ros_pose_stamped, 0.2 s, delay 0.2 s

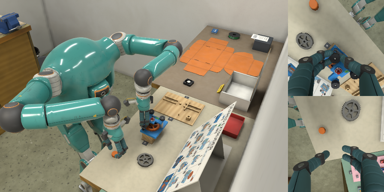R 461 -242 979, -1 0 -100, 100 -6 -1, 29, tips 0 -24 145, 12 22 146, -12 23 146. L 442 -31 966, 0 0 -100, -72 69 0, 14, tips 0 16 144, 12 -15 145, -12 -15 146. Base. Camera 937 -683 1783, -46 62 -64, 80 61 1
right_pose: {position: {x: 0.4608, y: -0.2417, z: 0.9795}, orientation: {x: -0.730, y: -0.684, z: 0.006, w: 0.004}}
right_gripper: {position: 0.0295}
right_thumb: {thumb_x: 0.0000, thumb_y: -0.0239, thumb_z: 0.1450}
right_index: {index_x: 0.0115, index_y: 0.0225, index_z: 0.1464}
right_middle: {middle_x: -0.0115, middle_y: 0.0228, middle_z: 0.1460}
left_pose: {position: {x: 0.4416, y: -0.0314, z: 0.9664}, orientation: {x: -0.393, y: 0.920, z: 0.001, w: 0.001}}
left_gripper: {position: 0.0140}
left_thumb: {thumb_x: 0.0000, thumb_y: 0.0160, thumb_z: 0.1439}
left_index: {index_x: 0.0115, index_y: -0.0150, index_z: 0.1455}
left_middle: {middle_x: -0.0115, middle_y: -0.0154, middle_z: 0.1457}
base: {forward: 0.0000, left: 0.0000, turn_left: 0.000}

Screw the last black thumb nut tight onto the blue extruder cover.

right_pose: {position: {x: 0.4607, y: -0.2421, z: 0.9791}, orientation: {x: -0.730, y: -0.684, z: 0.006, w: 0.005}}
right_gripper: {position: 0.0296}
right_thumb: {thumb_x: 0.0000, thumb_y: -0.0237, thumb_z: 0.1449}
right_index: {index_x: 0.0115, index_y: 0.0226, index_z: 0.1464}
right_middle: {middle_x: -0.0115, middle_y: 0.0225, middle_z: 0.1459}
left_pose: {position: {x: 0.4414, y: -0.0328, z: 0.9673}, orientation: {x: -0.389, y: 0.921, z: 0.001, w: 0.001}}
left_gripper: {position: 0.0192}
left_thumb: {thumb_x: 0.0000, thumb_y: 0.0194, thumb_z: 0.1445}
left_index: {index_x: 0.0115, index_y: -0.0180, index_z: 0.1458}
left_middle: {middle_x: -0.0115, middle_y: -0.0185, middle_z: 0.1459}
base: {forward: -0.0001, left: 0.0001, turn_left: 0.000}
